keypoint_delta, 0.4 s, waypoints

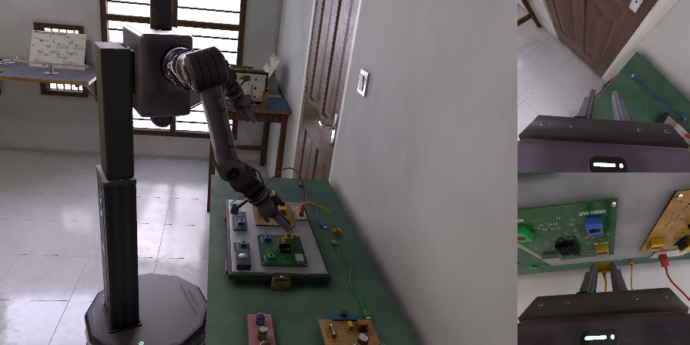R 144 668 1159, 69 72 7, -8 -1 100, 22. L 12 515 1735, 51 82 26, 65 -17 -74, 30. Base. Camera 768, 4 40 92, 100 -9 0

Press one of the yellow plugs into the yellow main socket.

R500510500498499522502500479 L500500500 B500500500
